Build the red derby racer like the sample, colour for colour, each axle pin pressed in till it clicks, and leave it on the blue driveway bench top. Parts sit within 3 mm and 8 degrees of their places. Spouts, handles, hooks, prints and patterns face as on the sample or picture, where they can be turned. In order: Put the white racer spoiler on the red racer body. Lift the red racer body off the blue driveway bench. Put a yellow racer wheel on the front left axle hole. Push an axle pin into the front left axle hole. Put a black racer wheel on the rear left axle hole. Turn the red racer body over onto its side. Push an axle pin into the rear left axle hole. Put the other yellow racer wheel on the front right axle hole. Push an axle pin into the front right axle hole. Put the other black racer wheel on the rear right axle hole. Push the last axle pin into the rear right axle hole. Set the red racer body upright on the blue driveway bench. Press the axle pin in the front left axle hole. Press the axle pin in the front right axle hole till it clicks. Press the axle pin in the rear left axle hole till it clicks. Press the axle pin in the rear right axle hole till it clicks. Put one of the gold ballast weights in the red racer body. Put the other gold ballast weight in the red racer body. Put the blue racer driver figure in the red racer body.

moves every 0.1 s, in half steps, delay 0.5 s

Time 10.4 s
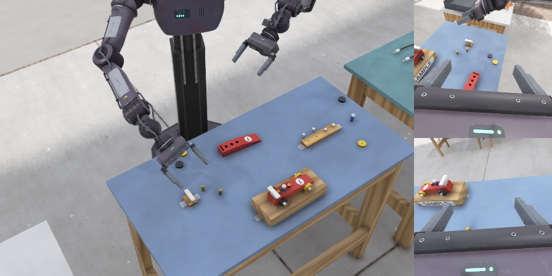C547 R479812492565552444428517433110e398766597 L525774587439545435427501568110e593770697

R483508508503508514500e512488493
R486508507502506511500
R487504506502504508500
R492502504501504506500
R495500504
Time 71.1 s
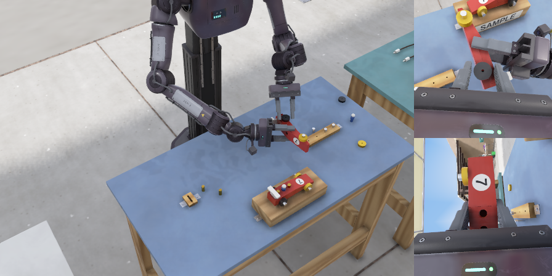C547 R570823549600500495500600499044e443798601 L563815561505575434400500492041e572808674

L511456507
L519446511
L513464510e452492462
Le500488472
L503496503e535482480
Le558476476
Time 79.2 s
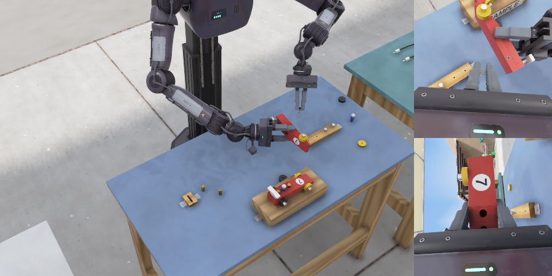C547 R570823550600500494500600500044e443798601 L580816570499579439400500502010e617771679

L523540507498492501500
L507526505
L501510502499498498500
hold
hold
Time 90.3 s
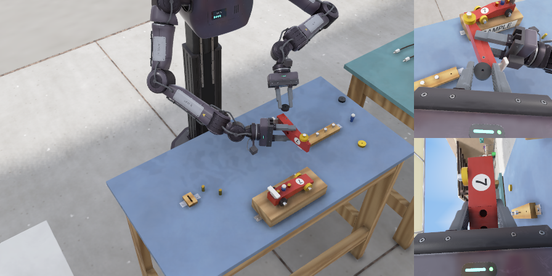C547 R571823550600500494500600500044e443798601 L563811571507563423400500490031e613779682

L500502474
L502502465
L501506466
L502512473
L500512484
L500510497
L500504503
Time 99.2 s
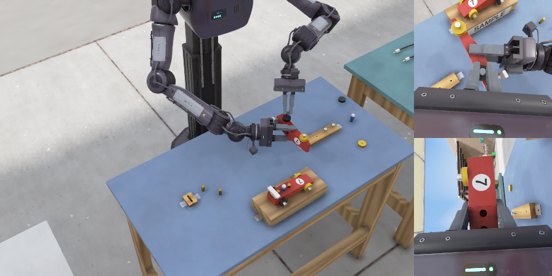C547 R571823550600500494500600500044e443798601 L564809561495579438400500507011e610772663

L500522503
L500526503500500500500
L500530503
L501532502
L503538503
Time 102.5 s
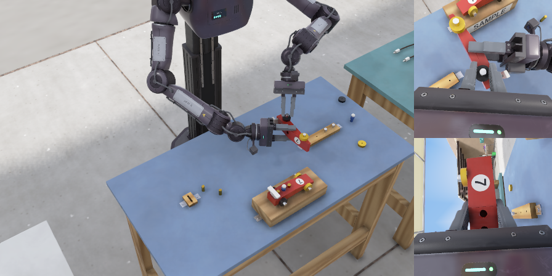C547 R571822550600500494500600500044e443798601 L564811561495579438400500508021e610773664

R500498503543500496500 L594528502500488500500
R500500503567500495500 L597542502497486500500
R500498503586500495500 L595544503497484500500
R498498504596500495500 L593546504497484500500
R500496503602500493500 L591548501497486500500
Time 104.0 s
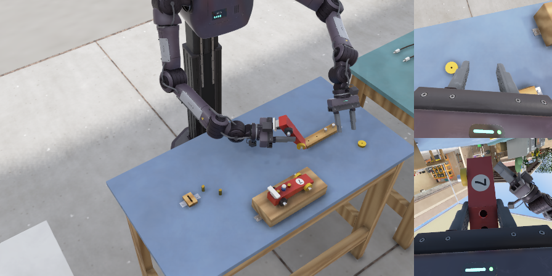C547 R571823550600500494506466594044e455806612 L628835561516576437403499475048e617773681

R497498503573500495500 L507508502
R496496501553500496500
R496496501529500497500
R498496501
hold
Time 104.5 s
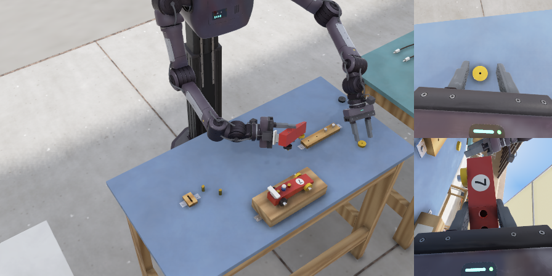C547 R571823550600500494501403525044e464807617 L643846561521575438406499467048e615775678

hold
R497498503500500500500
hold
L496496501
L494496502
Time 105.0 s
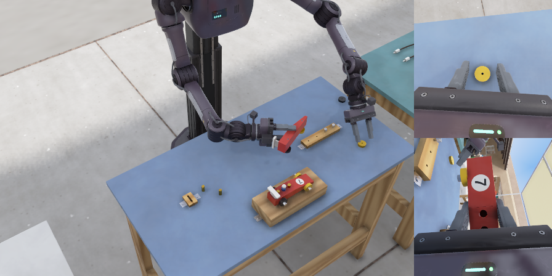C547 R571823550600500494500400500044e466807618 L644846561522575438406500467048e615775678

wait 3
L497504500
L497510500
L497520503
L497524503
L497522503
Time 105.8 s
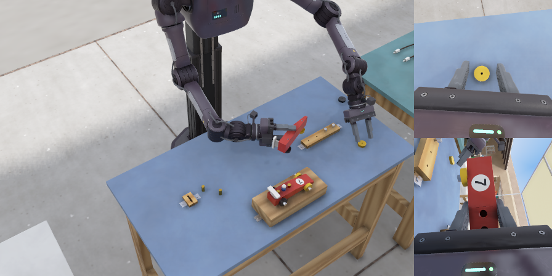C547 R571823550600500494500400500044e466807618 L644846561522575438406500467048e615775678

L497514503
L497506503
hold
hold
L496498501499500498495
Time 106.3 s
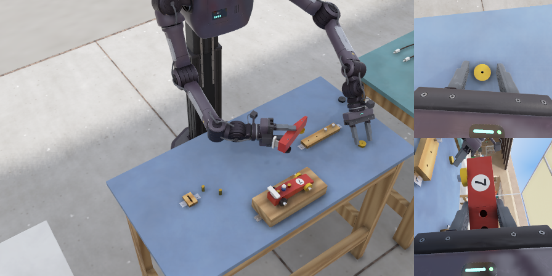C547 R571823550600500494500400500044e466807618 L644851561522575438406499467048e613777676

hold
hold
hold
L498496501
L498496501500500500495
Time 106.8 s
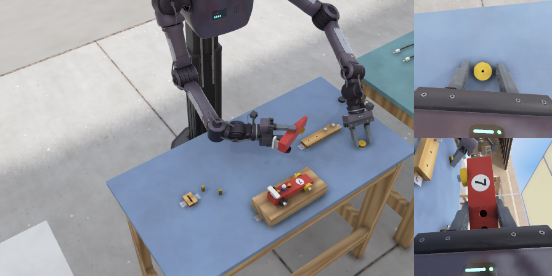C547 R571823550600500494500400500044e466807618 L644853561522575437406500467048e613778676

hold
L497496503500500500495
hold
L497498503500500500495
hold
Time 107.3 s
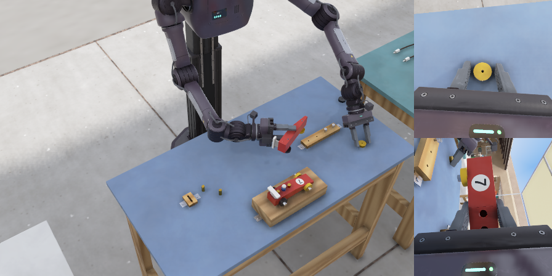C547 R571823550600500494500400500044e466807618 L644853561522575437406500467038e613778676

L497498503500500500495
hold
L497498503500500500495
hold
hold
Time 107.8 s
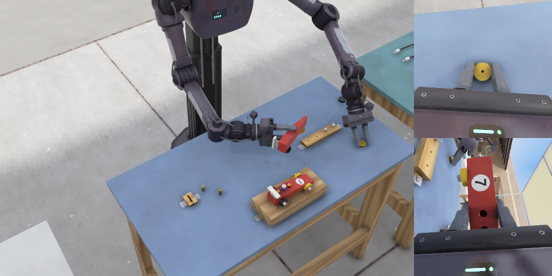C547 R571823550600500494500400500044e466807618 L644853561522575437406499467029e613778676

L496488501
L493476501
L490452500500502500500
L483434504500504500500
L470418504500506500500
L457412504500508500500
L444414504500510500500
L435422506500510500500
L425432506500510500500e504494502
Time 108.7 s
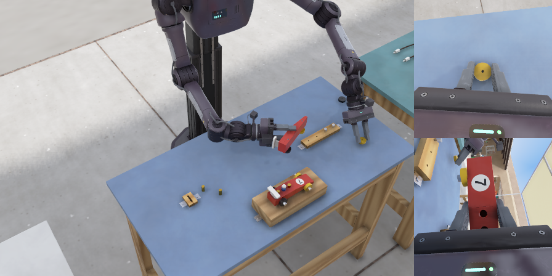C547 R571823550600500494500400500044e466807618 L642844561521575437405499468029e615775679

L415440506500512500500
L408452507500512500500
L404460508500512500500
L401468508500512500500
L401470508500512500500
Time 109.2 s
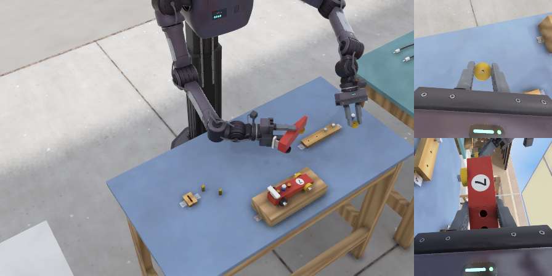C547 R571823550600500494500400500044e466807618 L626822562515575435403500477029e619769684

L399474509501514502500
L399480509500514500500
L411488507500510500500
L427498508502508499500
L451506506502506499500
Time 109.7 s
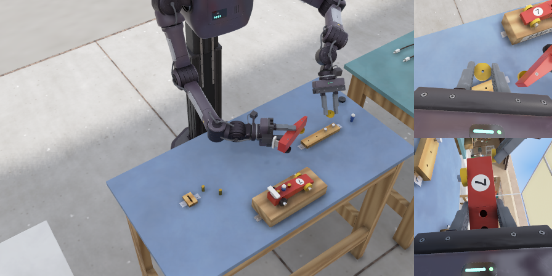C547 R571823550600500494500400500044e466808618 L600812565508575434401500488029e619769682

L474510503500504500500
L488508502
hold
L500500503
hold
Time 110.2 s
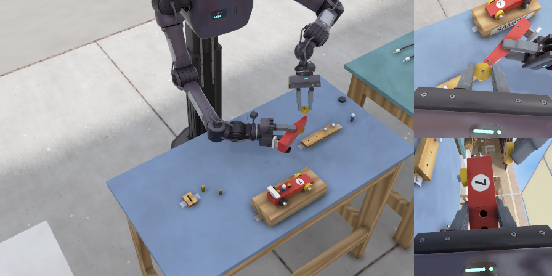C547 R571823550600500494500400500044e466808618 L579810566502575434400501497029e616772676

L497498500
L500500490
L501504479
L501508469
L501512466
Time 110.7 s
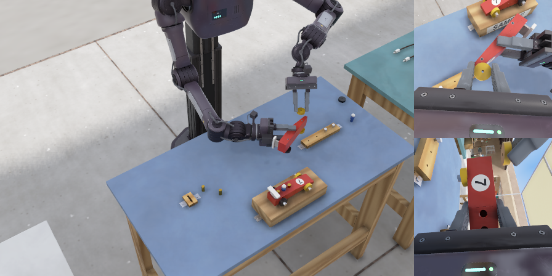C547 R571823550600500494500400500044e466808618 L578811566501575434400500498029e616772676

L501516479
L498514494
L497508503
hold
hold
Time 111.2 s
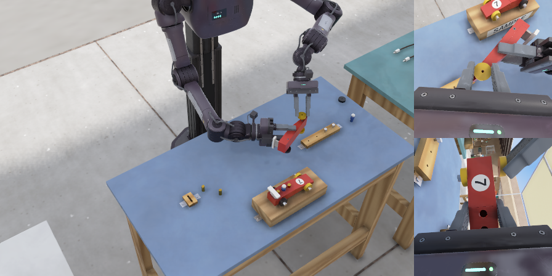C547 R571823550600500494500400500044e466808618 L578813560501575434400500498029e614773671

hold
L498500501500500500512
hold
hold
hold
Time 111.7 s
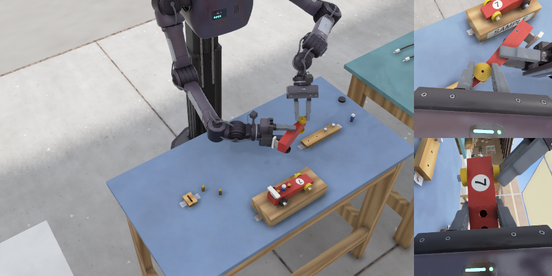C547 R571823550600500494500400500044e466808618 L578815558501575434400500498029e613774671

hold
L498498501
L498496501
L498486501
L498474501
L501458504
L509450508500496500495
L536462522503486500500
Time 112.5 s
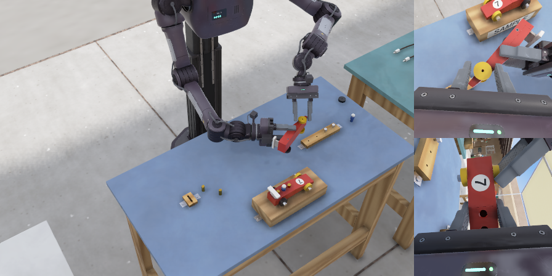C547 R571823550600500494500400500044e466808618 L578816559501575434400500498041e613774671

L561488538504478502500
L576514547503474500500
L580540549503472500495
L572560545504474502500
L561574538503476500495
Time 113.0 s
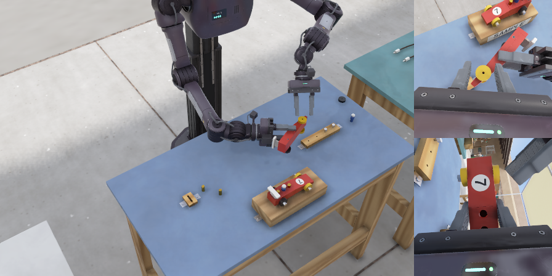C547 R571823550600500494500400500044e466808618 L580807560503575434400500496041e615770671

L544586529503478500500
L530592522503482500500
L520584515502486499500
L510572510502490499500
L502550506500494500500
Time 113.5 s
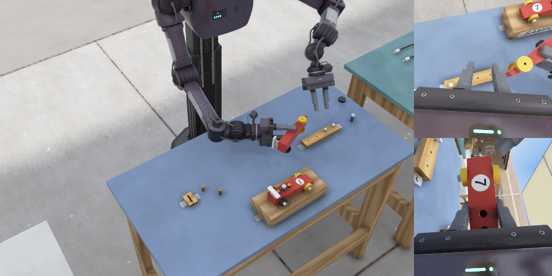C547 R571823550600500494500400500044e466808618 L601816572518577439404499471026e619771685

L501530504
L500512503
hold
L496498501500498500500
hold
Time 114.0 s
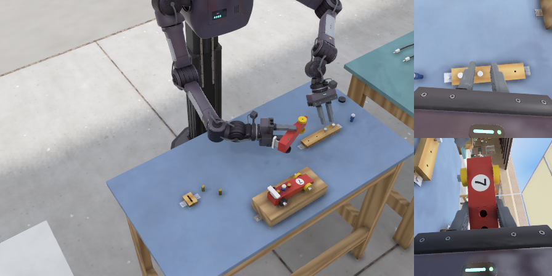C547 R571823550600500494500400500044e466808618 L608839576526579444409500458026e617776689

hold
L498506501
L500516500499502498500
L498520501
L498516501
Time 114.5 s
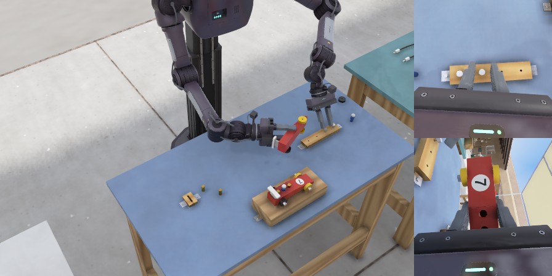C547 R571823550600500494500400500044e466808618 L609842576526579444410499457026e616777689

L496510501
hold
hold
L498496501500500500474
hold
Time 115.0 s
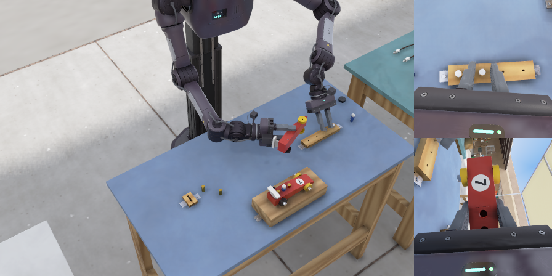C547 R571823550600500494500400500044e466808618 L609846576526578444410500457026e616777689

L498498501
hold
hold
hold
hold
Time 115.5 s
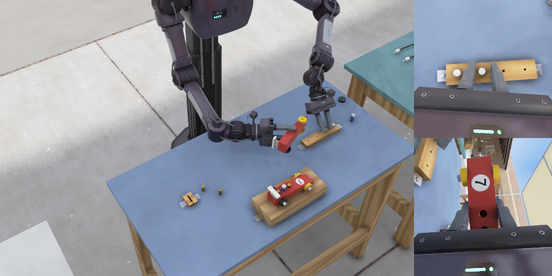C547 R571823550600500494500400500044e466808618 L609847576526578444409500457026e616778689

hold
L498486501
L498474501
L498458501
L497446503
L494432499502504499500
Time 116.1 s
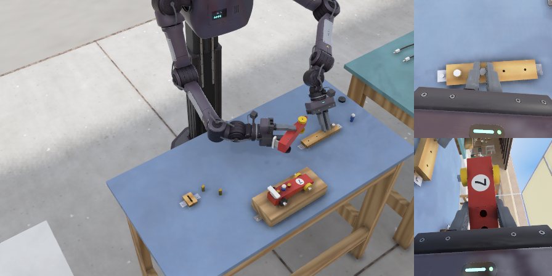C547 R571823550600500494500400500044e466808618 L609847576526578444409500457011e616778689

L487420497502508499500
L478410495500514500500
L467406491500518500500
L451412483500522500500
L432422475500526500500
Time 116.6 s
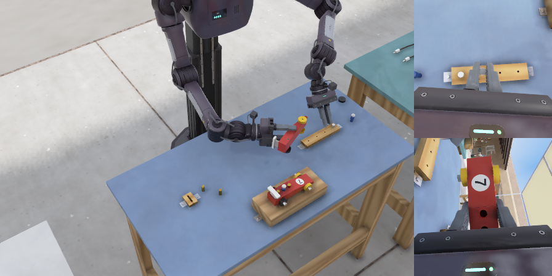C547 R571823550600500494500400500044e466808618 L609835576526578443409500459011e618775689

L418434471500528500500
L411446469502528499500
L416462472500526500500
L431478478500522500500
L457498488500514500500
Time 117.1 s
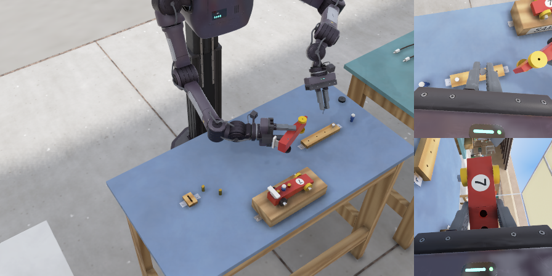C547 R571823550600500494500400500044e466808618 L598811572515578439403500476011e619770681

L482512497500506500500
L496512501
hold
hold
hold
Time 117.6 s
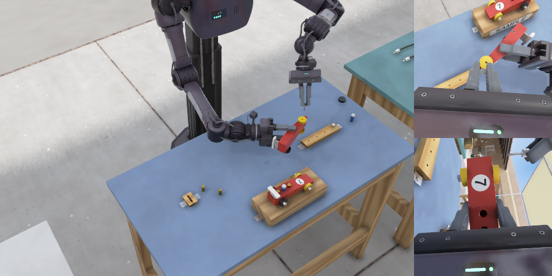C547 R571823550600500494500400500044e466808618 L578803565502578438400501498011e615769669

L498500494
L499500483
L499500473
L496500470
L498504481
L497506497
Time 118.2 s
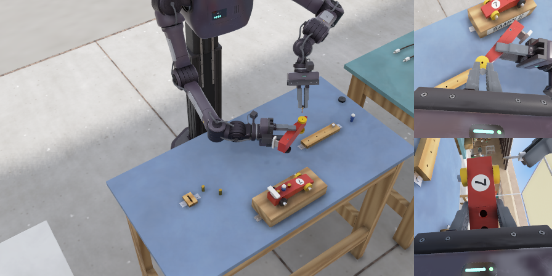C547 R571823550600500494500400500044e466808618 L578805565501578438400500498011e614770669

L498506504
L498506504
L500510503
L498512501
L497510503
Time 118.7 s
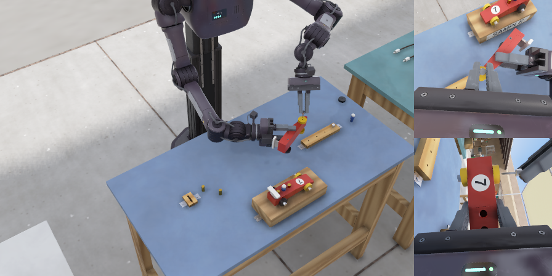C547 R571823549600500494500400500044e466808618 L578806558501579438400500498011e612770665

L497508503
hold
hold
hold
hold
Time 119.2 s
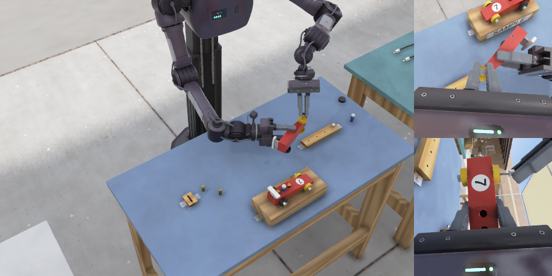C547 R571823550600500494500400500044e466808618 L578809558501578438400500498011e612771666

hold
L500500503
hold
L500500503
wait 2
L498508501
L498516501
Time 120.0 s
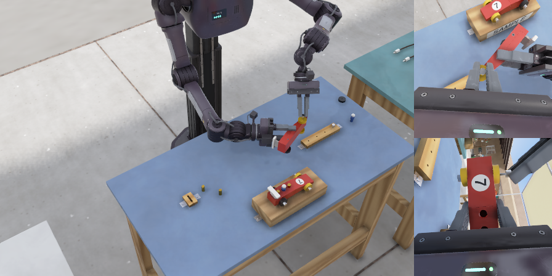C547 R571823550600500494500400500044e466808618 L578810559501578438400500498011e612771666

L498522504
L498526504
L498532504
L500534503
L500536503
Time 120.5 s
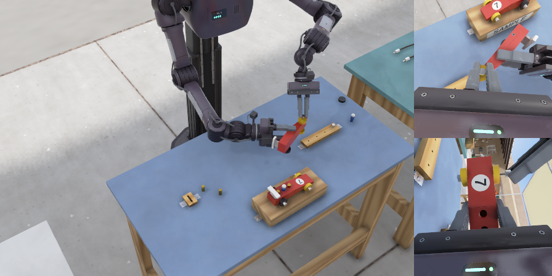C547 R571824550600502493502400501044e466808618 L578811558501578438400500498011e612772667

L501538504
L499534506
L499528506
L499522506
L499514506
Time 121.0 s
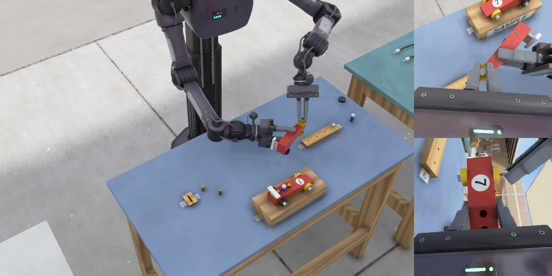C547 R571826549600505493506400502044e465808618 L578815558501577437400500498011e612773669

L500500503
L500488503
L498490504
L497492503
hold
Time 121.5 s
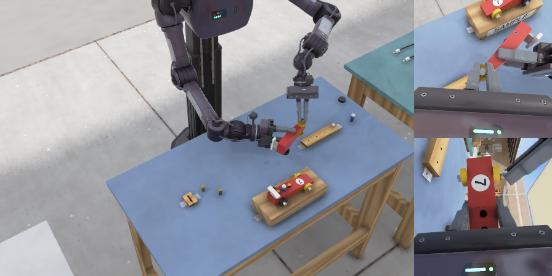C547 R571826550600506493506400502044e465808619 L578815558501577437400500498011e612773669

L497500503
hold
hold
L497500503501500502510
hold
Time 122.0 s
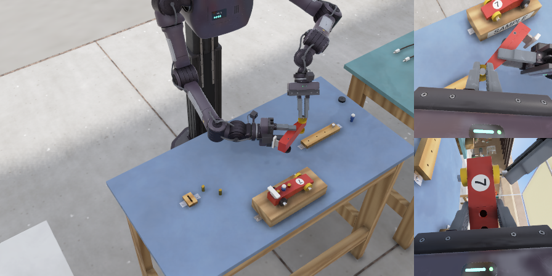C547 R571823550600501494501400501044e466808618 L578811558502578438400501498011e612772667

hold
hold
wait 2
L498492501
L500482503
L508474514499498498500
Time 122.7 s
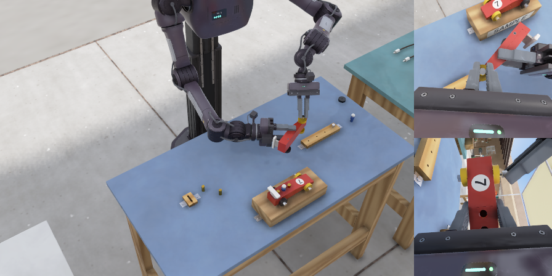C547 R571823550600500494500400500044e466808618 L578812559501579438400500498015e612772667

L525472534500494500500
L543484553500490500527
L555508569500486500500
L561528576503482500500
L563536575503480500500
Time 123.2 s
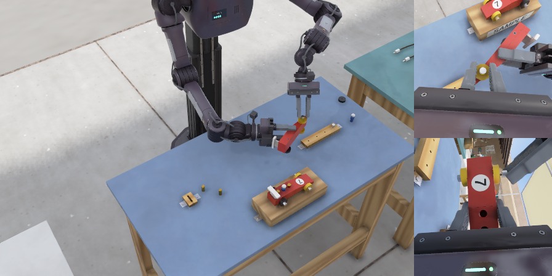C547 R571823550600500494500400500044e466808618 L579809559501578438400500498021e613771667

L562542574501480502500
L559542573501480502500
L559542573502482499500
L559544573502482499500
L559544573501480502500
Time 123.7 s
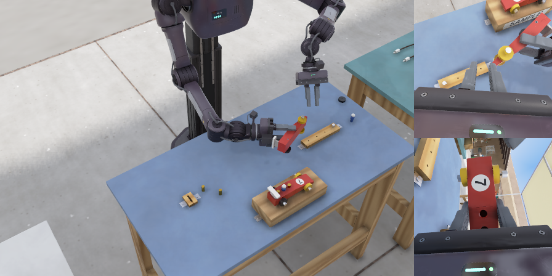C547 R571823550600500494500400500044e466808618 L593811576509579439401500485026e620769686

L558544572501480502500
L558544572500480500500
L558544572502482499500
L556546573502482499500
L558548572500480500500
